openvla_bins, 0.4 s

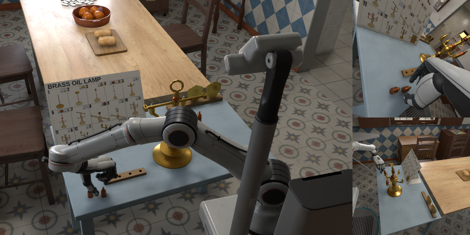R -290 264 1543, 12 82 56, 48 -55 69, 22, tips 21 36 176, 22 98 178, 9 61 105, -14 57 94, -30 56 84. Camera 1975, 5 -79 -62

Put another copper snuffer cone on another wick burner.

131 143 140 128 127 129 42 128 128 128 128 128 128 128 128 128 128 128 128 128 128 128
